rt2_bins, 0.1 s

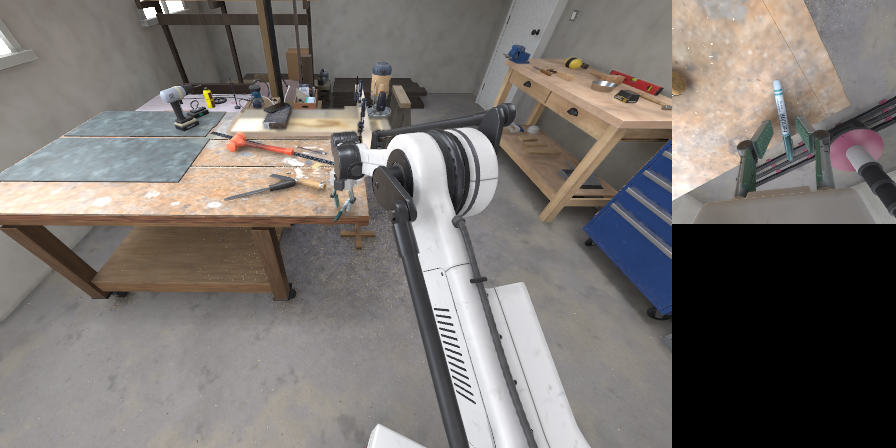R 730 491 22, 0 0 -100, -2 -100 0, 36. Base. Head 23 45. Camera 55 232 649, 65 28 -71, 39 -92 0

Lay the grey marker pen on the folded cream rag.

0 128 128 128 128 128 128 183 128 128 128 128 128
